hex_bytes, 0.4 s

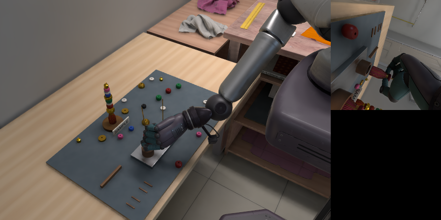R -68 654 584, -83 38 39, -43 0 -90, 4, tips 17 33 106, 18 60 108, 6 44 64, -10 42 56, -22 41 52. Base. Camera 1512, 0 68 73, 100 1 0

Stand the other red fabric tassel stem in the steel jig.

8787FC832800800800FFF800800800800800800800800800800800800800800800800800800
